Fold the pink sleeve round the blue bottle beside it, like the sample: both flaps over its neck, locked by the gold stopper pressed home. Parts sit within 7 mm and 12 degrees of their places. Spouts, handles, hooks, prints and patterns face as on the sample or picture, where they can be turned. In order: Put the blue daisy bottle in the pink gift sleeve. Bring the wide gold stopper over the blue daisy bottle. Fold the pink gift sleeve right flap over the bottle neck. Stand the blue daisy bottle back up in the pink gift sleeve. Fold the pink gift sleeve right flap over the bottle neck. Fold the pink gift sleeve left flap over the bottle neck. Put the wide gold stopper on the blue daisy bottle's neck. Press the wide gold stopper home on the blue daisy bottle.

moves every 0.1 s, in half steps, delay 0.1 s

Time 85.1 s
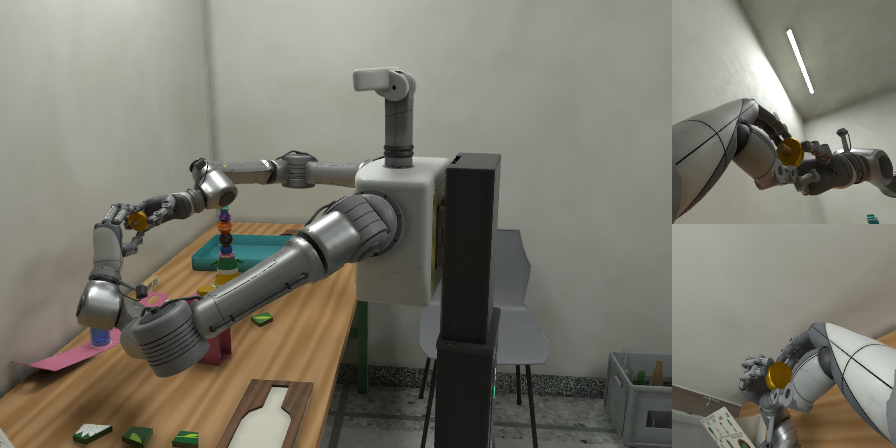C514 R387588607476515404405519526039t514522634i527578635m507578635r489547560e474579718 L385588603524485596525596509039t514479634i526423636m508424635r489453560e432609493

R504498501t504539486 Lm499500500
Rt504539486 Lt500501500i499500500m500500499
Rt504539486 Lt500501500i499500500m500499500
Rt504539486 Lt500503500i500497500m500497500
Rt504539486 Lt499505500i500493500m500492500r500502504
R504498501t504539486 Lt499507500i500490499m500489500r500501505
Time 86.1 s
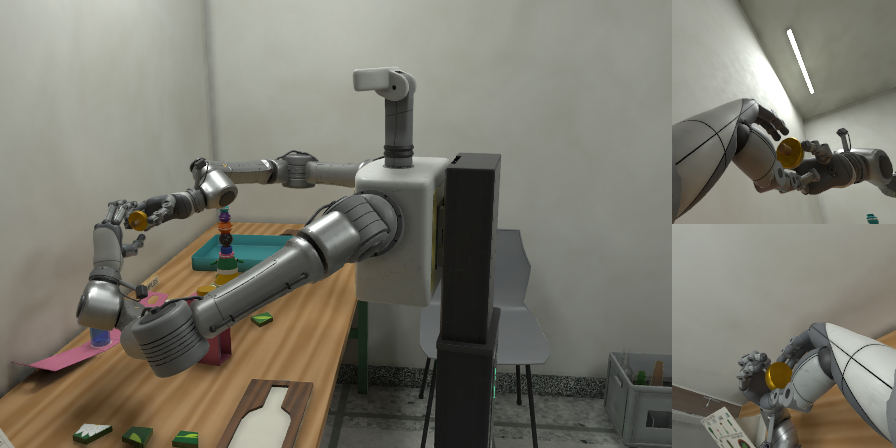C514 R387588607476515404405519526039t514522634i526578635m507578635r489547560e474579718 L385588603524485596526596509064t512489634i526409636m507409635r489455567e432609493

Rt504539486
Rt504539486
Rt504539486
Rt504539486
Rt503539486
R505498504t503539486 L501500496
R508496515t503539486 L498502479
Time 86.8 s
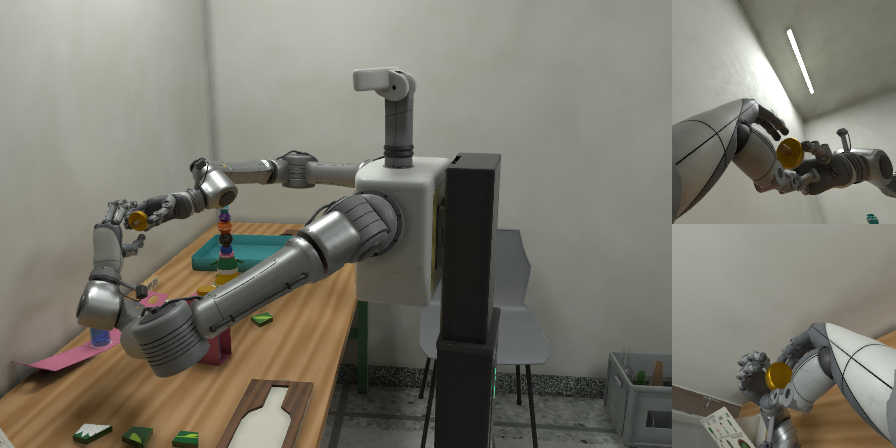C514 R387588607476515404405519526040t514522634i525578635m507578635r489547560e474579718 L385588603524485596526596509064t512489634i526409635m507409635r489457571e432609493

R507496525502500501500t503539486 L492508460498498501500
R501500532513500499500t503539486 L491518452492492500500
R493504533522498496500t503539486 L493530452484486498500
R483504524531498494500t503539486 L496538462478480496500e526480453
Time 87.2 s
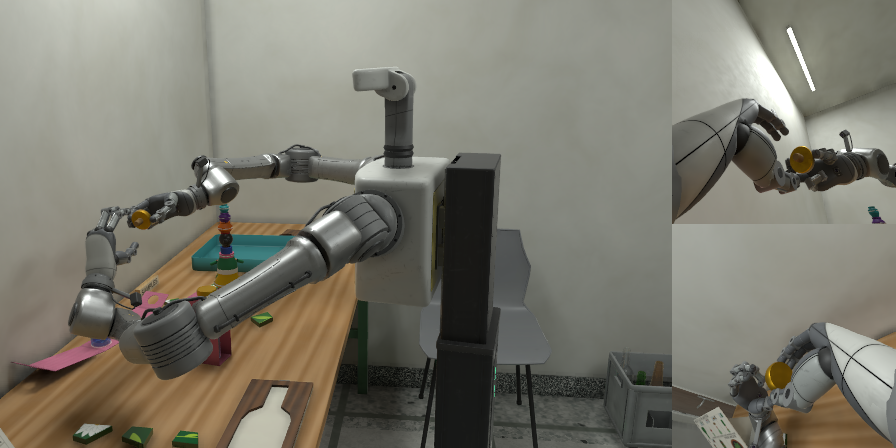C514 R387588613476521405405518527040t514522634i525578635m507578635r489547560e476575720 L383592595520489597526596506064t512489634i526409635m507409635r489457571e435608489

R475508516535498493500t503539486 L497544472474478495500
R471510513537498494500t503539486e479430465 L494546477473478494500
R470512512537498494500t503539486e479448465 L492548477470478496500
R472512511537498494500t503539486 L491548474470478496500
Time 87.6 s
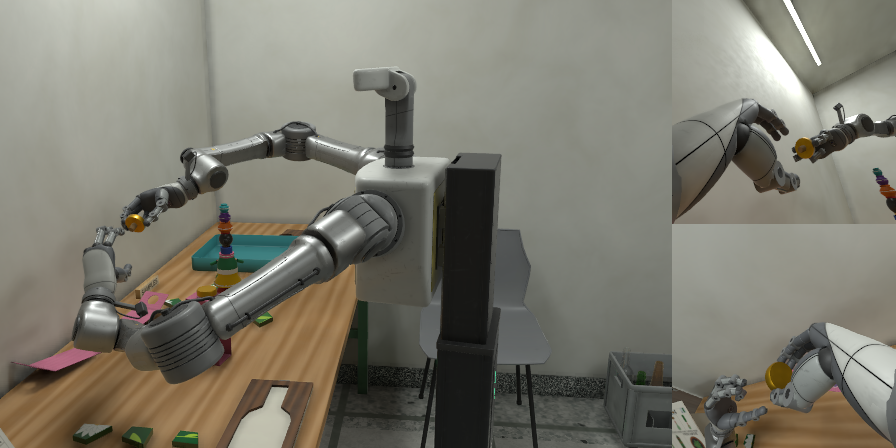C514 R381591617479545413406515530039t514522634i525578635m507578635r489547560e474556717 L380602589504507600529595492064t512489634i526409635m507409635r489457571e441604478

R473512509537498494500t503539486 L487550471468480495500
R472512511537498494500t503539486 L482552470468482495500
R470514510537498494500t503539486 L480552467468482495500
R470516512537498496500t503539486 L477556464466482497500
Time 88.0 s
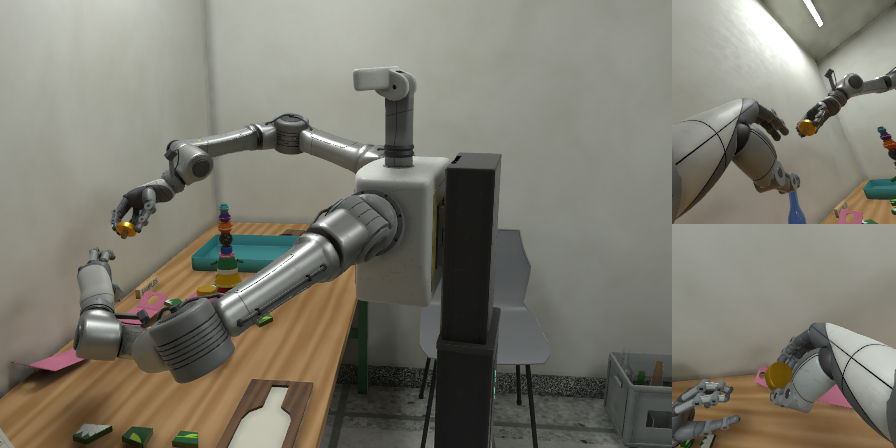C514 R374596619484568428406511532039t514522634i525578635m507578635r489547560e470550709 L376615582490530595535590476064t512489634i526409635m507409635r489457571e447599471

R470514512537498496500t503539486 L474558459466484497500
R470514512537498494500t502539486 L471558456466486495500
R470516512537498494500t502539486 L468560458466486495500
R470518512537498496500t502539486 L465560455464486494500
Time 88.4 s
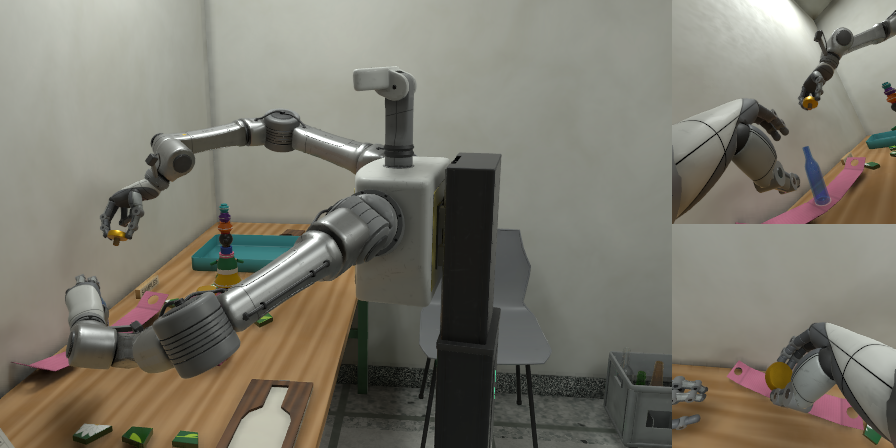C514 R367600623489585449406507532039t514522634i525578635m507578635r489547560e464546699 L369629573481552583542581459064t512489634i526409635m507409635r489457571e450595467

R467520514537498496500t502539486 L462562452464488494500
R467518515537498494500t502539486 L460564449464490494500
R466522517537498494500t502539486 L459564447464490494500
R464524517537498494500t502539486 L455564446464490494500
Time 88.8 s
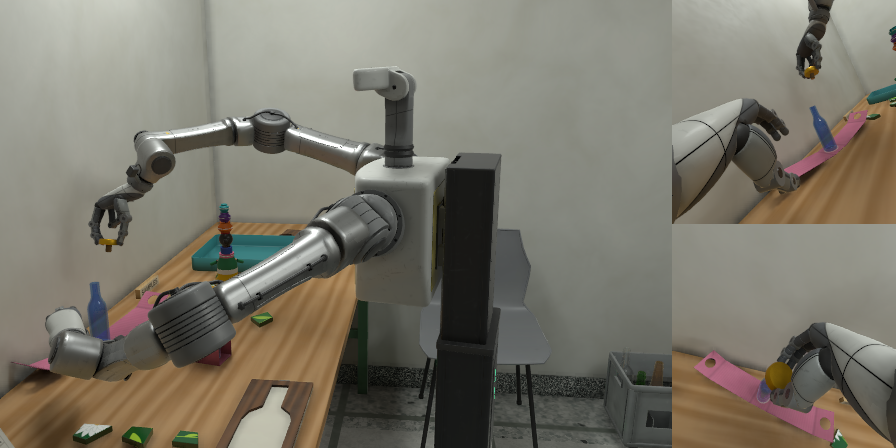C514 R360605627495596473405503531039t514522634i525578635m507578635r489547560e458545686 L360644561478573565549566443064t512489634i526409635m507409635r489457571e448591467

R464526519535498495500t502539486 L456562448466492495500
R468524518530498496500t502539486 L463552456472494496500
R477520516524498496500t502539486m500481494 L474538468478496496500
R491510510t502539486 L488518484
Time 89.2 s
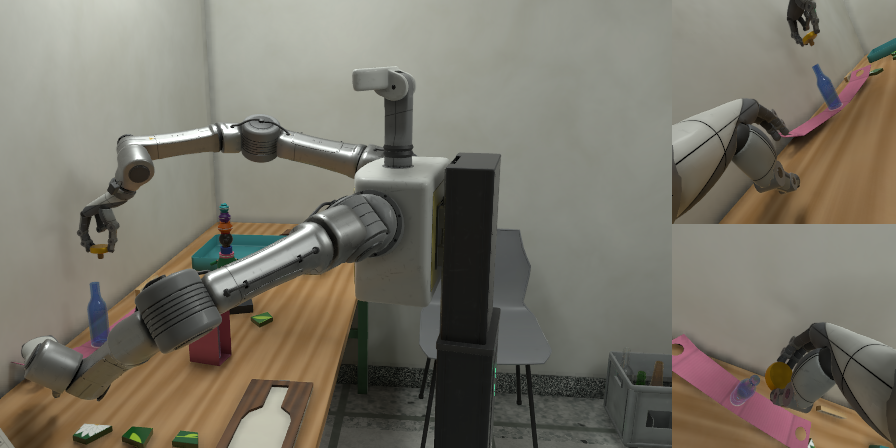C514 R352611631500600497405501530039t514522634i525578635m507578635r489547560e452548672 L351658550478586546555550433064t512489634i526409635m507409635r489457571e443587472

Rt502539486
Rt502539486 L504496501498500501500
Rt502539486m499481493
Rt502539486 Li500499500
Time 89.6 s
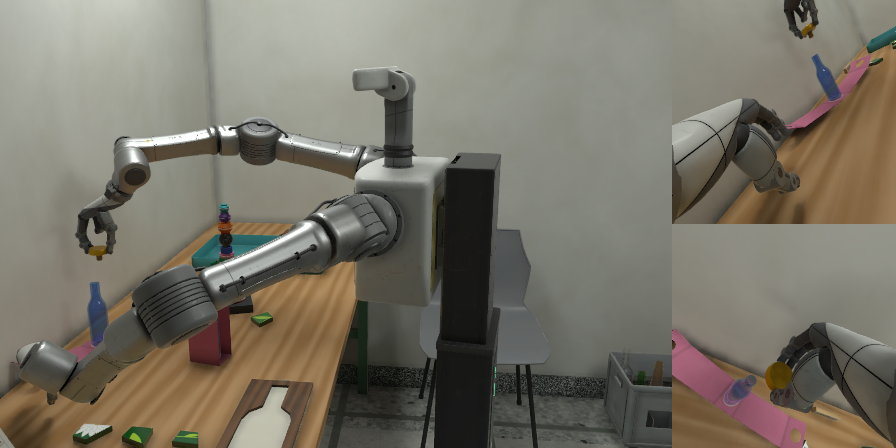C514 R351612632500600500404500530040t514522634i525578635m507578635r489547560e452550668 L350659548478588543555547431064t512489634i526409635m507409635r489457571e441586473

Rt502539486 Lt502488501i501488499m500494501r500500502
Rt502539486 Lt507457498i501469492m500474501r499500520
Rt502539486 Lt512432486i502448478m499448492r496468553
Rt501539486 Lt516423466i502453473m498442480r493412547
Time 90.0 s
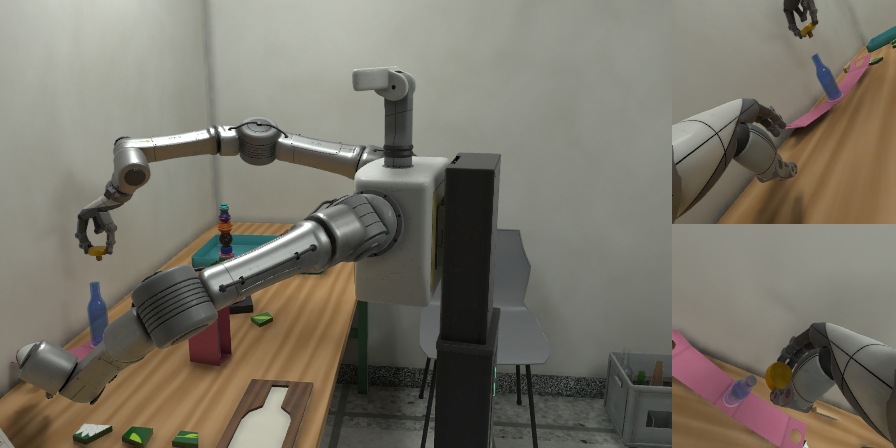C514 R351612632500600500404500530039t514522634i525578635m506578635r489547560e451550668 L349660548478588543555547431058t516462635i527386631m507390637r489458586e441586473

Rt501539486 Lt512445466m498458476r493393509
Rt501539486 Lt506474479i501489489r496428482
Rt501539486 Lt502494494m500492492
Rt501539486 Lt500501501i501503504m500509508r500498498
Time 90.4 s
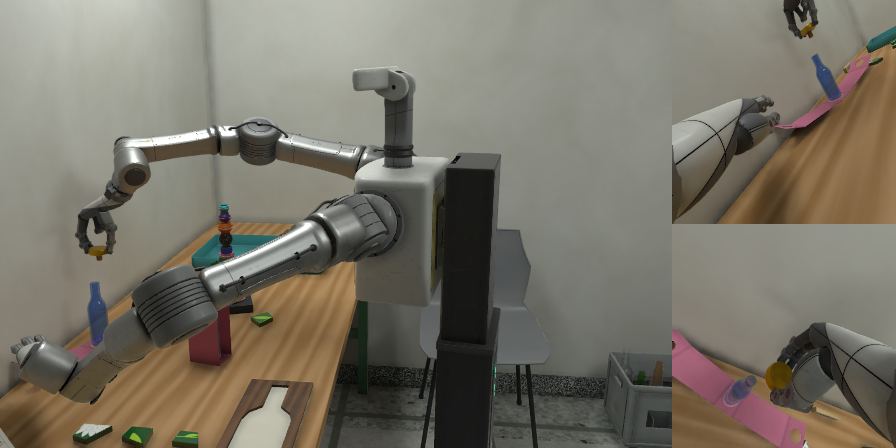C514 R351612632500600500404500530039t514522634i525578635m506578635r489547560e451550668 L349659548478588543555547431038t530396602i529346606m505337613r481351612e441586473

Rt501539486 Lt499505502i502513513m500559525r502534518
Rt501539486 Lt498513502i502528522m500608500r506590508
Rt501539486 Lt498513499i501530519m501599451r507603461
Rt501539486 Lt498513499i500520511m503552435r505565435
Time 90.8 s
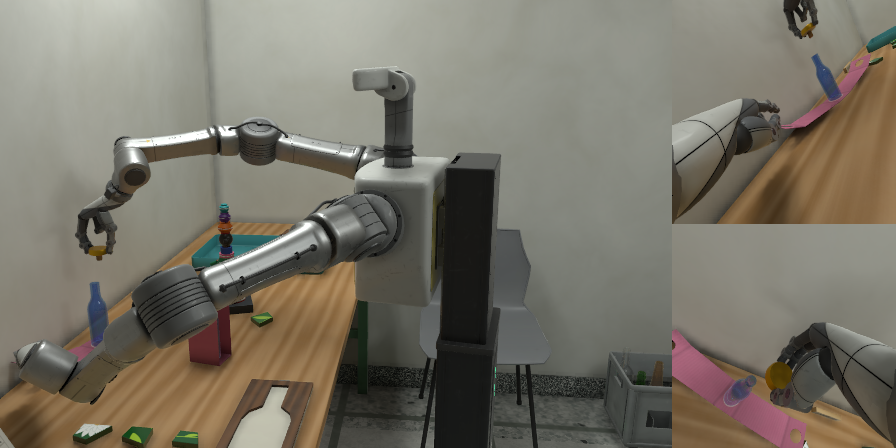C514 R351612632500600500404500530039t514522634i525578635m506578635r489547560e451550668 L349660548478588543555547431000t529404603i531367624m503429627r486421627e441586473

Rt501539486 Lr502518454
Rt501539486 Lt500503499i500502501
Rt501539486 Lt499503501m500500495r500499494
Rt500539486 L503502503
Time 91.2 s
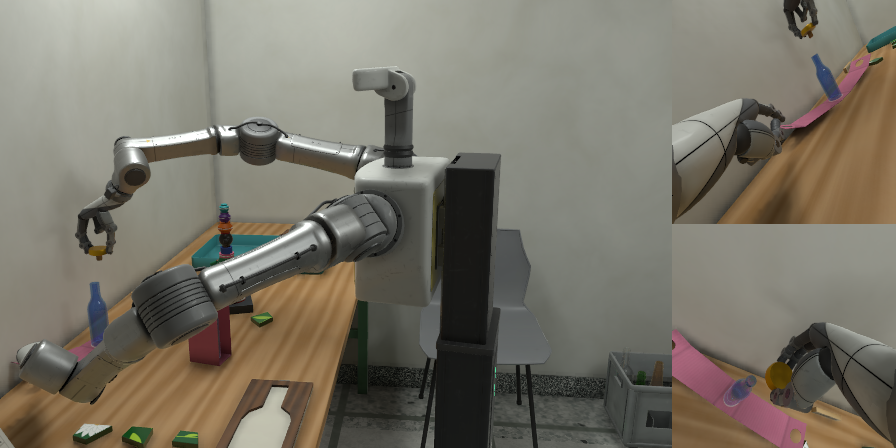C514 R351612632500600500404500530039t514522634i525578635m506578635r489547560e451550668 L349659548478588543555547431000t528413601i531381631m506456573r489461568e441586473

R502500501t500539486 L498522506
R502502501t500539486 L493544510m500500498
R500504500t500539486 L485564517
R501502498t500539486 L477568523e468552553
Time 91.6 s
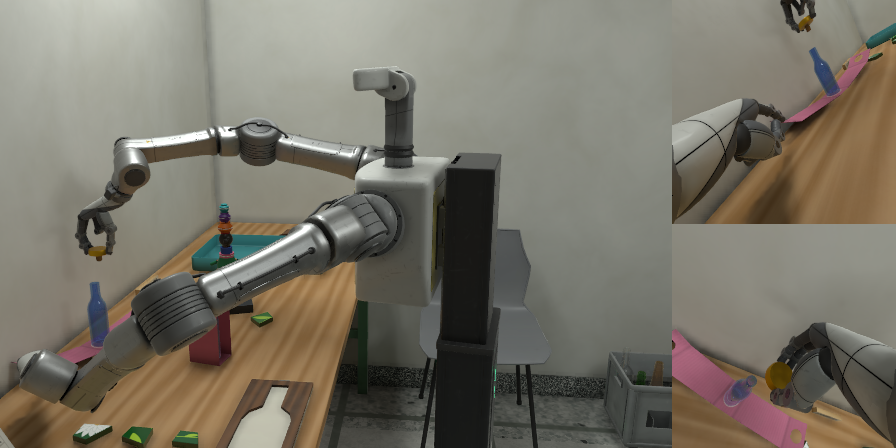C514 R351613632500600500404500530039t514522634i525578635m506578635r489547560e451550668 L348666550479588543555547431000t527415602i531381631m506456571r489460564e440590475

R502502499t500539486 L468548531
R504500499t500539486 L464512538
R504500499t500539486 L478474542501500502500
R505500497t500539486m500481493 L492444543505504504500
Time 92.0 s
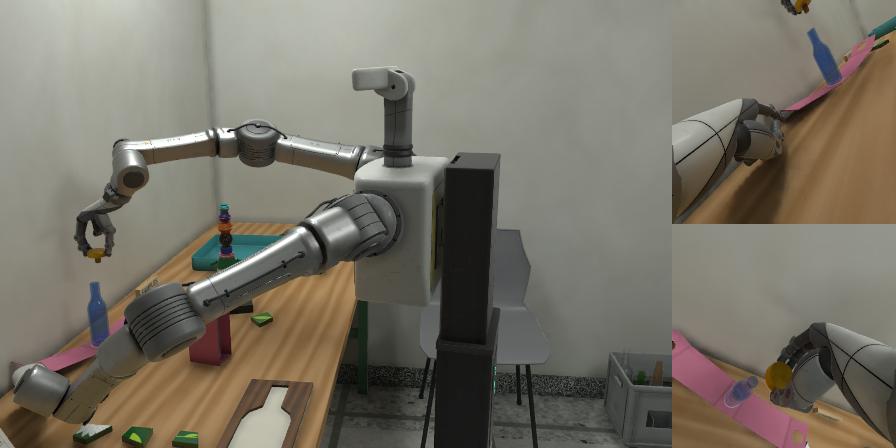C514 R350614632500600500405500530039t514522634i525578635m506578635r489547560e451551667 L341674557479587543555548431000t527415602i531381631m505456570r489460564e433598486

R505502497t500539486 L505428549514512510500
R503502497t500539486 L509422557520520516500
R502502499t500539486 L513426564524522517500
R502502499t500539486 L517432571525522515500
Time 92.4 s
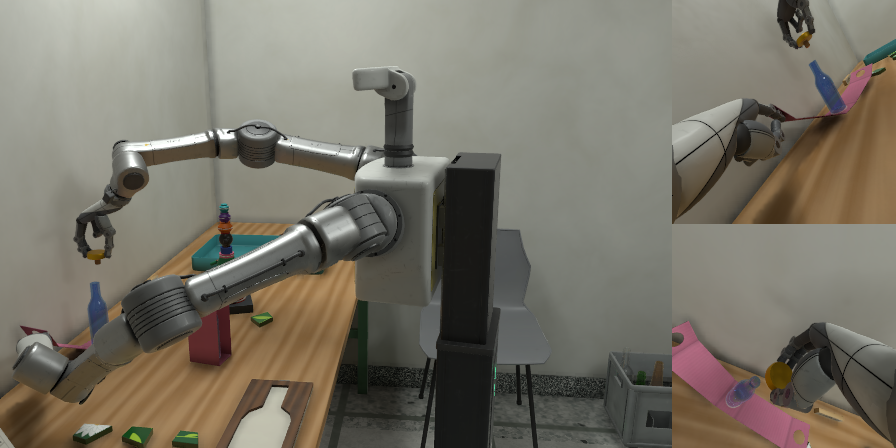C514 R350614630500600500404500530040t514522634i525578635m507578635r489547560e451551667 L341659568477580555543559432000t527415602i531381631m505456570r489460564e432595487

R502502501t499539486 L523442579523520515500
R502500499t499539486 L526448584522520517500
R502500499t499539486 L529460589523520515500e479524546
R502500499t499539486 L529470589520518512500
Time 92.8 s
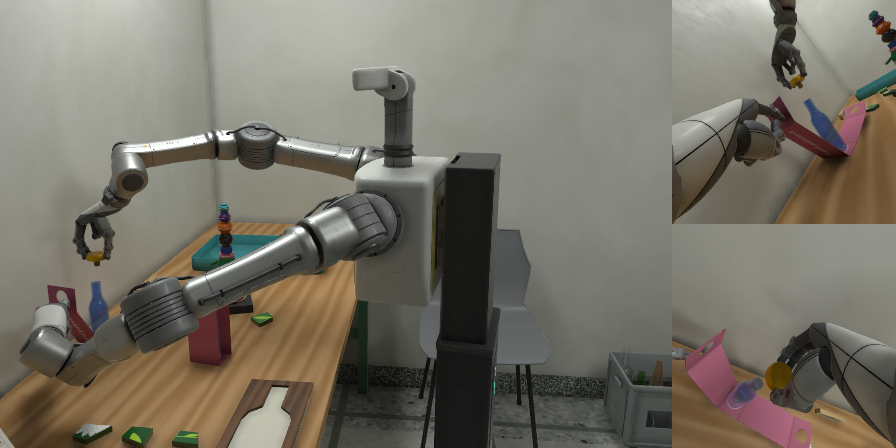C514 R350615630500600500404500530040t514522634i525578635m507578635r489547560e451552666 L345647586478567571526574438000t527415602i531381631m505456570r489460564e430598491

R504502499t499539486 L528480579512512508500
R504502499t499539486 L526486563
R505500497t499539486 L524490548
R504502499t499539486 L519492536501500502500
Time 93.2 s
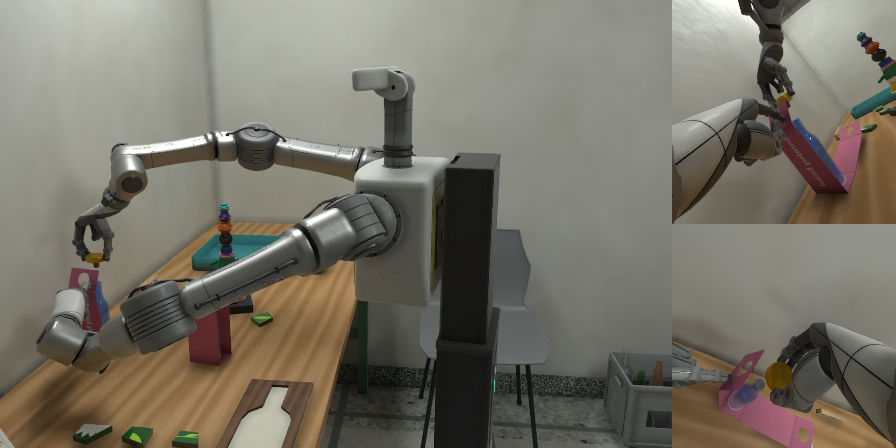C514 R350616630500600500404500530040t514522634i525578635m507578635r489547560e450553665 L351643601480560577518580442000t527415602i531381631m505456570r489460564e427601498

R504510501t499539486 L511494520
R505516504t499539486 L506498508500500500500
R507516510t499539486 L503498503
R510514515t499539486 L505498505
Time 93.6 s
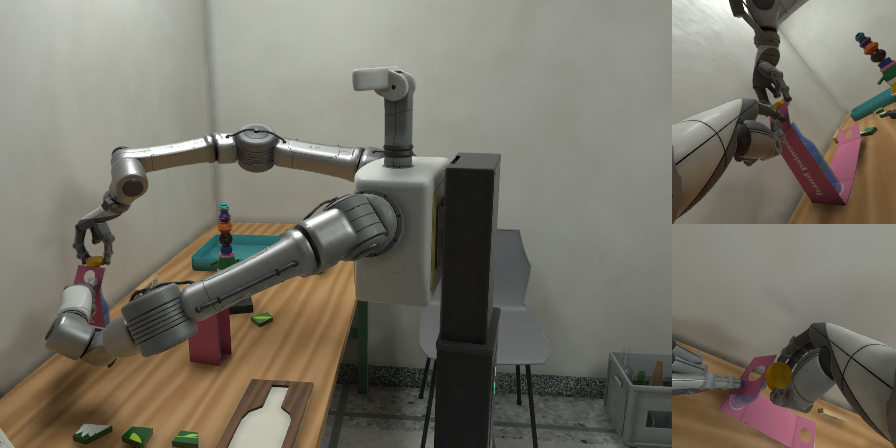C514 R350619630500600500404500530040t514522634i525578635m507578635r489547560e450554665 L352643605480560577518580443000t527415602i531381631m505456570r489460564e427603499

R512514518t499539486 L506498508
R512514518t499539486 L506500508
R508516517t499539486 L506500508
R509518513t498539486 L506502508
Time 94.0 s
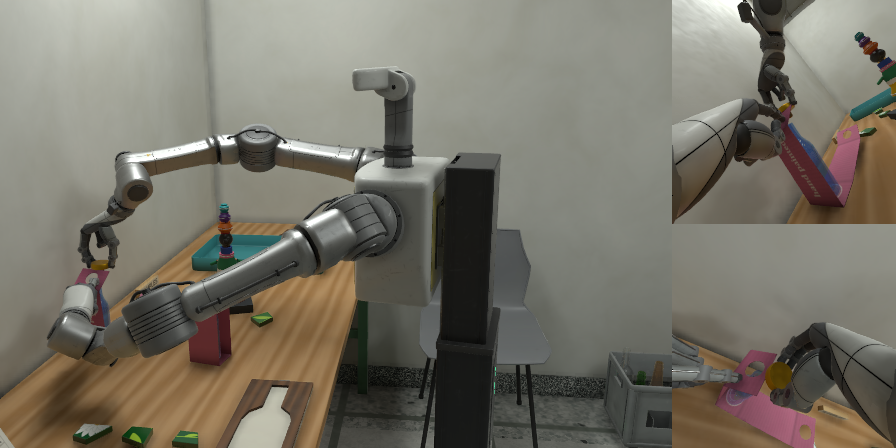C514 R351622633500600500404500530040t514522634i525578635m507578635r489547560e451554669 L353643606480560577518580443000t527415602i531381631m505456570r489460564e427603499

R507518512t498539486 L506502508
R507516510t498539486 L506502508
R507510506t498539486 L506504508
R505504504t498539486 L506508508
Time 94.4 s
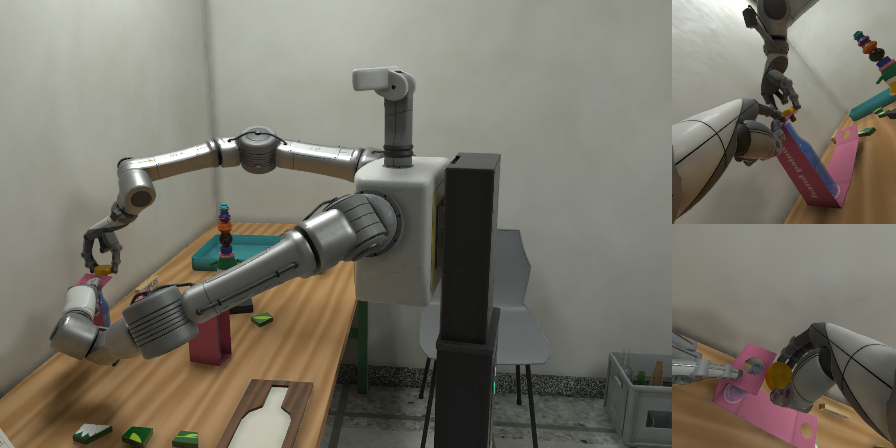C514 R352626635500600500404500530040t514522634i525578635m507578635r489547560e451556671 L353644608480560577518580443000t527415602i531381631m505456570r489460564e427604500

R504500501t498539486i498479494 L506510508
Rt498539486 L505510505
Rt498539486 L503506503i500502501
Rt498539486 Li500503501
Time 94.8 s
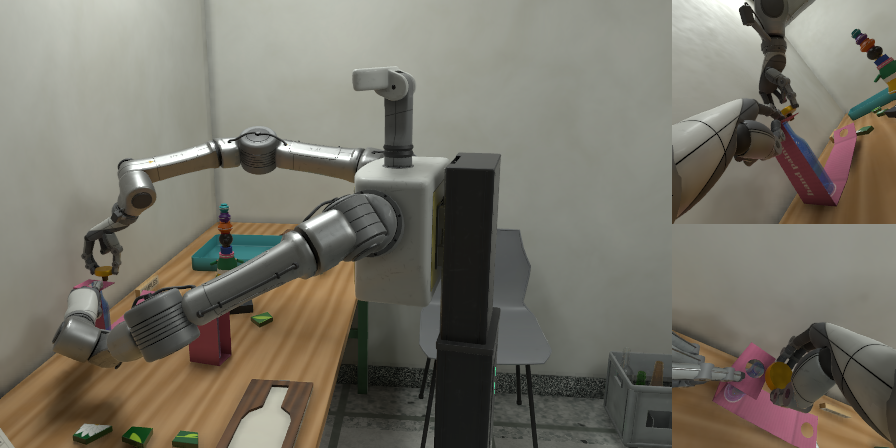C514 R352627635500600500404500530039t514522634i526578635m507578635r489547560e451556671 L354646609480560578518580443000t527415602i531380630m505456570r489460564e427606501

Rt498539486
Rt498539486 Li500503501
Rt498539486
Rt498539486 Li500502501
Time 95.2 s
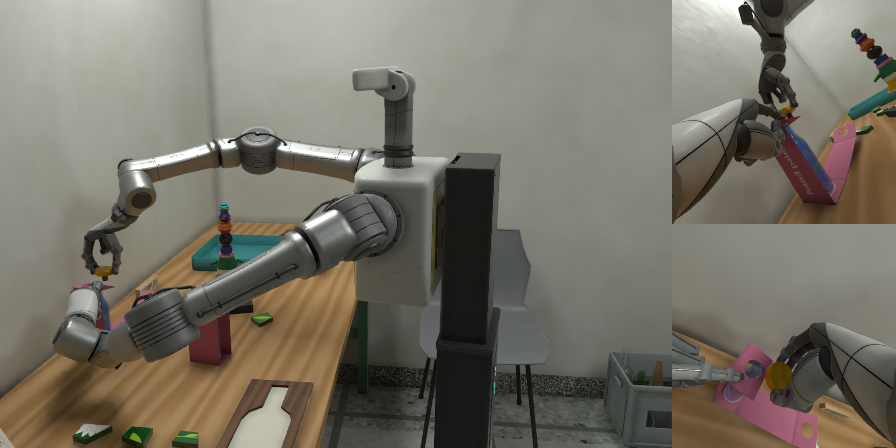C514 R352627635500600500404500530039t514522634i526578635m507578635r489547560e451556671 L354646609480560578518580443000t527415602i531381631m505456570r489460564e427606501

R504498507t498539486
R508498529499498498500t498539486
R513496558495496495500t498539486
R520496585494494492500t498539486
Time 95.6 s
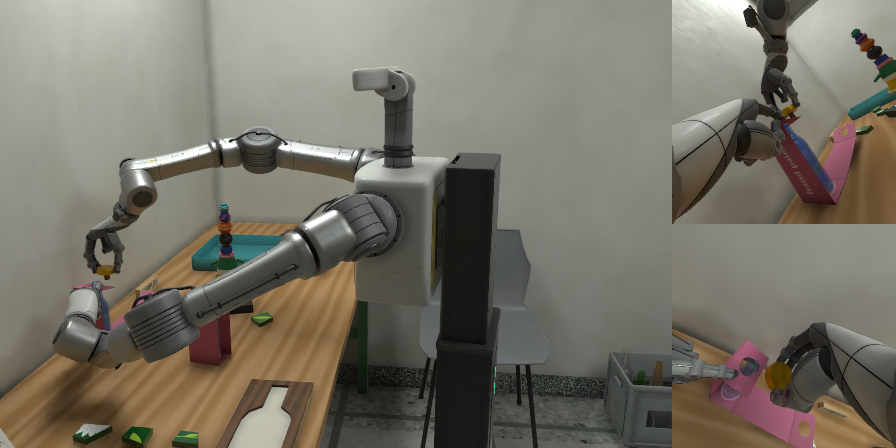C514 R353627639501600499404502529039t514522634i526578635m507578635r489547560e451556674 L354646609480560578518580443000t527415602i531381631m505456570r489460564e427606501

R524502600492494492500t498539486 Li500503501
R527518603493496494500t498539486
R530534598497498495500t498539486 L504498501
R532542594497498495500t498539486
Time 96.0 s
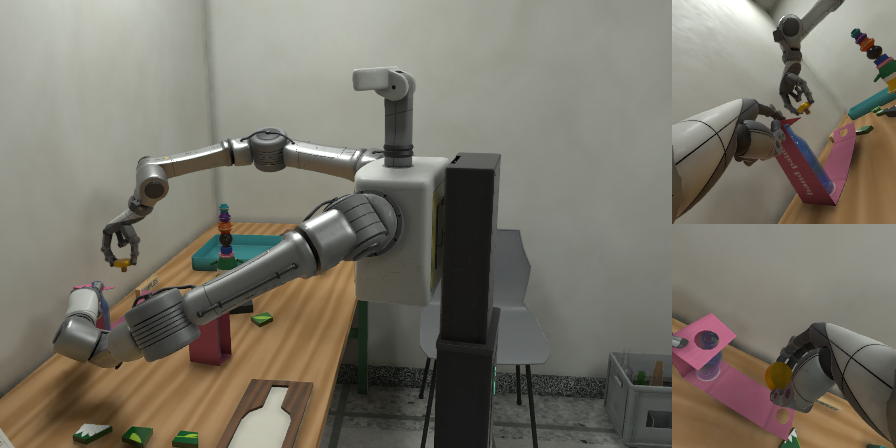C514 R358630660506600495403507525039t514522634i526578635m507578635r489547560e456558690 L354646609480560578518580443000t527415602i531382631m505456570r489460564e427606501

R532544594t498539486
R532544594497500497500t498539486
R530546592497498497500t498539486 Li500501501
R527552587t498539486
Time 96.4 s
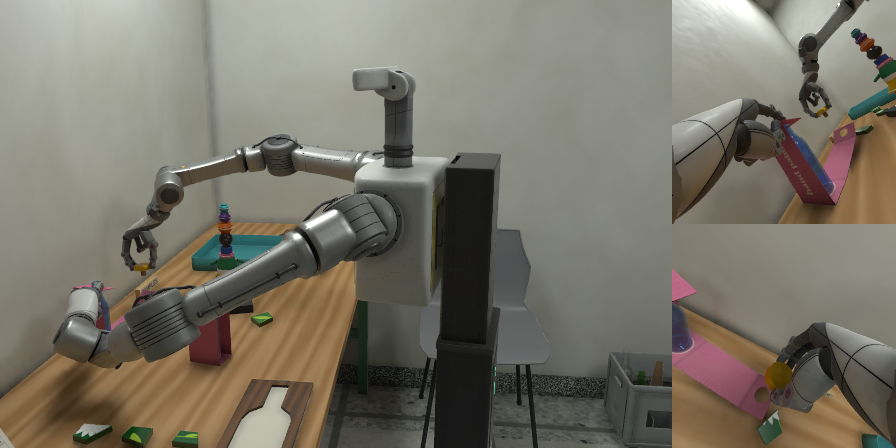C514 R364639680509599493403511524039t514522634i526578635m507578635r489547560e463564704 L354646609480560578518580443000t527415602i531382631m505456570r489460564e427606501

R524560575499500498500t498539486
R515570548t498539486 Li500501500
R507576519t498539486
R499566498t498539486e486544477
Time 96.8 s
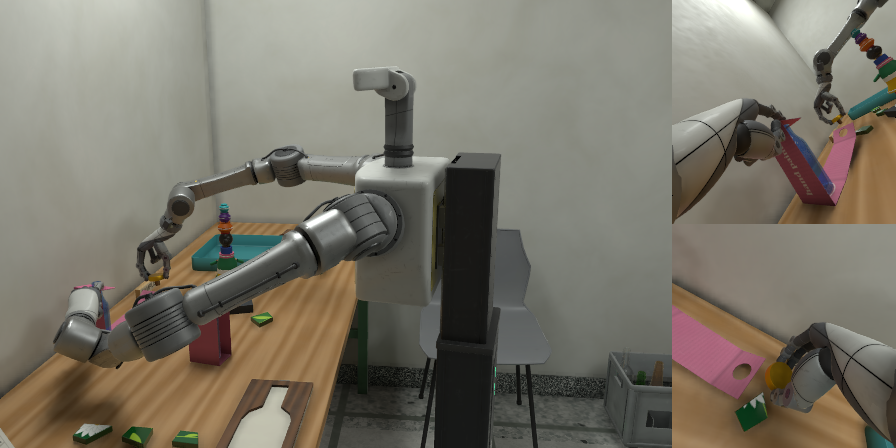C514 R368654693511599492404512523039t514522634i526578635m507578635r489547560e468573711 L354646609480560577518580443000t527415602i531381631m505456570r489460564e427606501

R497548487t498539486 Li499501500
R497522481t498539486
R497504481t498539486
R495488480t498539486
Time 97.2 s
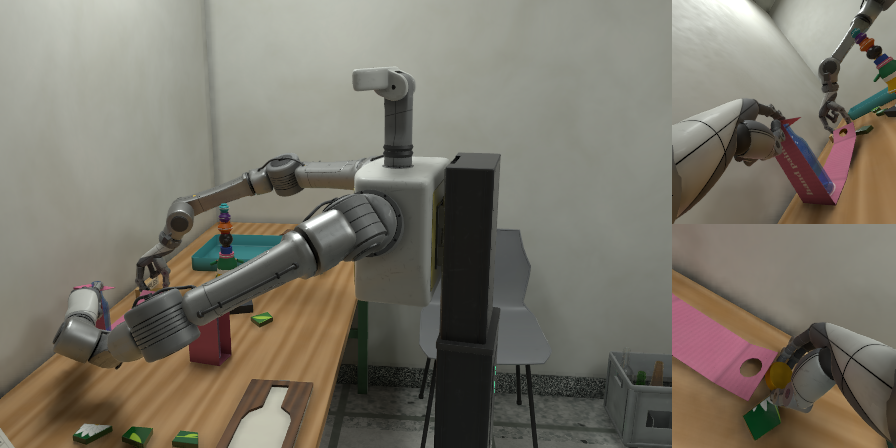C514 R367663690511599492404512523039t514522634i526578635m507578635r489547560e466580708 L354646609480560578518580443000t527415602i531381631m505456570r489460564e427607501

R495478480t498539486 Li500501501
R497458481t498539486
R496440478t498539486
R495424467499498502500t498539486 Li500502500
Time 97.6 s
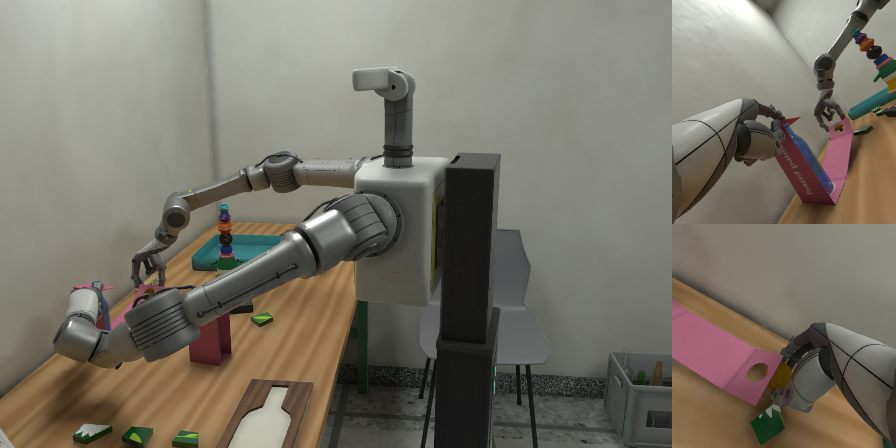C514 R365656686510599492404512523039t514522634i526578635m507578635r489547560e465577706 L354646609480560578518580443000t527415602i531381631m505456570r489460564e427607501

R491416452501496502500t498539486 Li501501500
R488416440t498539486 Li501501500
R487420430502498501500t498539486 L503500503
R483426422503498503500t498539486
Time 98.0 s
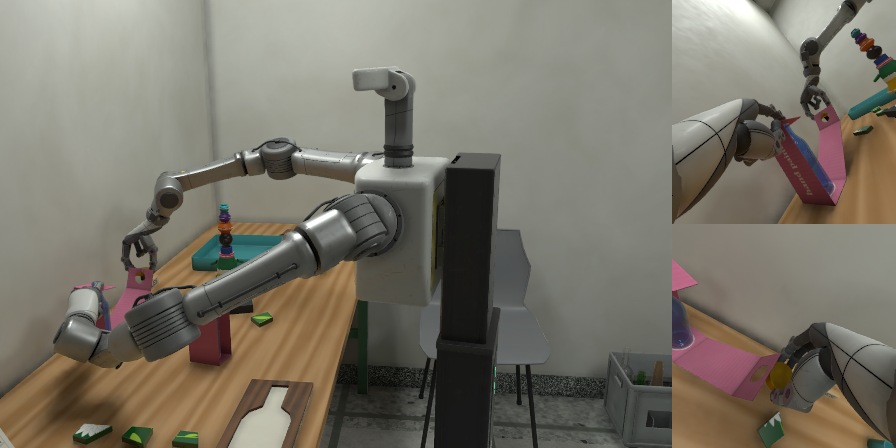C514 R362640675509599493403511522039t514522634i526578635m507578635r489547560e463566703 L354646609480560578518580443000t527415602i531381631m505456570r489460564e427607501

R482434416t498539486
R482444410505502505500t498539486m500481493 L503498503i499502501
R484452410506506508500t498539486
R487462421504508507500t498539486
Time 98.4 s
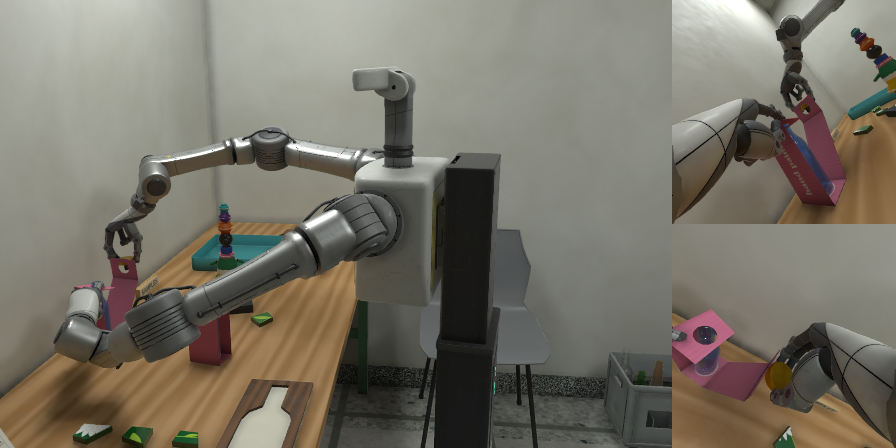C514 R357627657506600496403507522039t514522634i526578635m508578635r489547560e458558692 L354647610480560578518580443000t527415602i531381631m505456570r489460564e427607501

R492474440502506507500t498539486 L504498501
R497486468503504505500t498539486
Rt498539486
R503498503500500500500t498539486
